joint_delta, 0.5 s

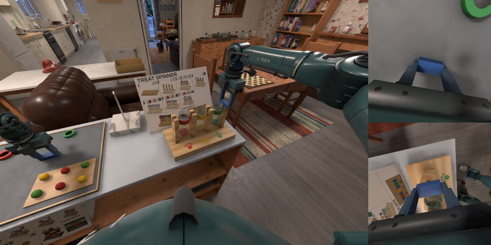R joints 102 23 -105 56 -75 88 -83, 604 -196 1033, 0 0 -100, -92 -40 0, 50. L joints 74 74 -93 59 -83 70 7, 426 614 861, 3 -1 -100, 38 -92 2, 50. Torso joints 416. Base. Camera 113 -1 1350, 74 0 -67, 0 -100 0

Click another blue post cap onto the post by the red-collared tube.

R500501500502500500500490 L532522511558475537516490 B500500500
